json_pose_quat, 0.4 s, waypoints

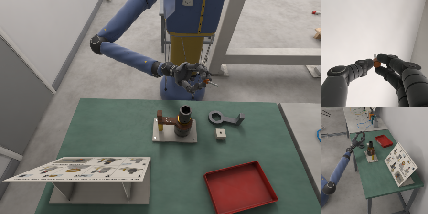R 865 -7 1140, 71 56 44, -67 33 66, 4, tips 0 -13 176, 15 14 178, -15 12 177. Base. Camera 1331 -135 1634, -56 -6 -83, -7 100 -2
{"arm": {"position": [0.865, -0.007, 1.140], "rotation": [0.622, 0.041, 0.530, 0.575], "gripper": 0.004, "thumb": [0.000, -0.013, 0.176], "index": [0.015, 0.014, 0.178], "middle": [-0.015, 0.012, 0.177]}, "base": [0.000, 0.000, 0.000]}

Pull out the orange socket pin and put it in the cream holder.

{"arm": {"position": [0.880, 0.013, 1.149], "rotation": [0.686, -0.141, 0.541, 0.466], "gripper": 0.000, "thumb": [0.000, -0.004, 0.172], "index": [0.015, 0.006, 0.175], "middle": [-0.015, 0.007, 0.175]}, "base": [-0.001, 0.000, -0.001]}
